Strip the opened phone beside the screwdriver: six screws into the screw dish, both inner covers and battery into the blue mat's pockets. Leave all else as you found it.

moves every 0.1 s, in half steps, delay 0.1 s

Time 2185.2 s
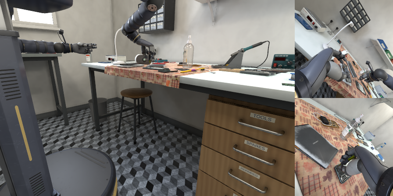C517 R502508503516599500599484497005t515537623i524558625m506556624r490541565l479539558e506442436 L403486529597500475475500403035t515478624i524428625m506428625r490460566l478461559e312483448

R501514498t501516494r500500497l501501498
R501516498l500500498
R501516498500494500500r500500497l500500498
R501516498499488502500t501517494i498490496m500494498l500500498
R502516497499486502500
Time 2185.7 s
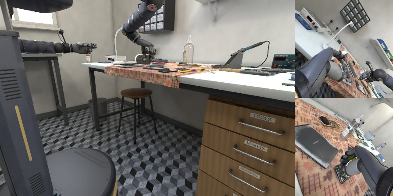C517 R502508503516599500599484499003t515538623i524557625m506554624r490540561l479540555e506442435 L403486529597500475475500403035t515478624i524428625m506428625r490460566l478461559e312483448

R502516497499482502500r500501497l500501498
R502516497499476502500
R500516496499472502500
R502516494497468501500r500501498l500501499
R503516495497466501500
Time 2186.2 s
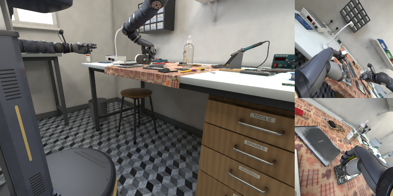C517 R502508503516599504597484518002t515538624i524557625m506554624r490541557l478541552e510441431 L403486529597500475475500403035t515478624i524428625m506428625r490460566l478461559e312483448

R503516495499464502500e526486471
R503516495499460502500e526482471
R503516495497460501500
R503516495497460501500
R503516495499460502500
